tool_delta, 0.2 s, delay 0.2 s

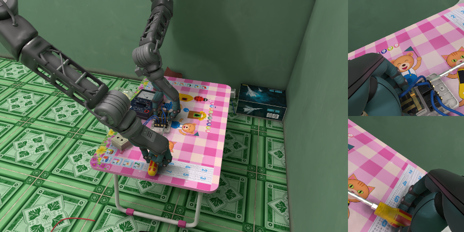R -39 603 562, 1 100 6, 98 1 -20, 21, tips 14 26 124, 24 62 126, 6 63 126, -10 43 56. L -24 603 786, -20 96 -18, -97 -16 19, 35, tips 14 -21 124, 21 -71 125, 4 -71 125, -13 -70 121. Base. Camera 924, 2 61 79, 100 -3 0

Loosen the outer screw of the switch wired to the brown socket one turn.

R502499498478500497485t503525492i498488496m499488495r500499500 L498501504499500500485t502463486i500521494m500508498r500506498 B500500500
